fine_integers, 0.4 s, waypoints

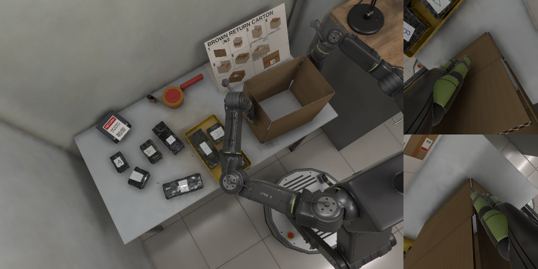R 577 -48 249, -10 91 -40, -6 -41 -91, 28, tips 55 104 74, 27 143 97, 6 151 105, -18 145 98, -40 123 85. L 528 148 249, 2 -91 -41, 13 -41 90, 29, tips 55 -104 74, 27 -144 96, 3 -153 103, -19 -143 99, -40 -123 85. Base. Camera 153 531 1482, 28 -7 -96, -44 -89 -6
57721,-4817,24941,-19886,-75,1361,2802,5508,10418,7410,2666,14338,9696,605,15102,10453,-1780,14485,9759,-4022,12310,8472,52753,14802,24937,19900,1439,-615,2918,5489,-10407,7423,2701,-14393,9627,323,-15257,10288,-1863,-14343,9886,-3954,-12277,8488,0,0,0

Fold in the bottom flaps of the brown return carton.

55912,-7297,30371,-19529,-667,428,2880,5514,10420,7402,2635,14347,9694,405,15302,10253,-1774,14497,9746,-3973,12268,8451,51713,16991,30477,19584,728,273,2986,5567,-10367,7430,2727,-14308,9722,432,-15278,10263,-1815,-14481,9785,-3944,-12269,8499,6,-11,0
